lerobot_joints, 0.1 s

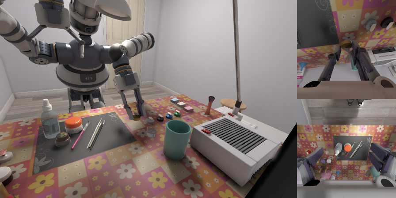R joints 159 29 81 82 125 106 -125, 423 -142 995, 0 0 -100, 0 100 0, 120. L joints 141 12 65 79 84 68 -115, 607 67 825, 53 10 -84, 2 99 14, 31. Torso joints 338. Camera 1002 -150 1076, -76 51 -39, 52 85 9
{"right_j1.pos": 159.1, "right_j2.pos": 28.9, "right_j3.pos": 80.8, "right_j4.pos": 81.9, "right_j5.pos": 124.6, "right_j6.pos": 106.0, "right_j7.pos": -124.9, "right_grip.pos": 100, "left_j1.pos": 141.2, "left_j2.pos": 12.0, "left_j3.pos": 65.4, "left_j4.pos": 78.6, "left_j5.pos": 84.3, "left_j6.pos": 68.2, "left_j7.pos": -114.9, "left_grip.pos": 26, "t1.pos": 338.5}

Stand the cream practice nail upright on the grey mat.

{"right_j1.pos": 159.1, "right_j2.pos": 28.9, "right_j3.pos": 80.8, "right_j4.pos": 81.9, "right_j5.pos": 124.6, "right_j6.pos": 106.0, "right_j7.pos": -124.9, "right_grip.pos": 100, "left_j1.pos": 138.6, "left_j2.pos": 7.5, "left_j3.pos": 67.3, "left_j4.pos": 77.0, "left_j5.pos": 83.9, "left_j6.pos": 63.6, "left_j7.pos": -121.5, "left_grip.pos": 21, "t1.pos": 338.5}
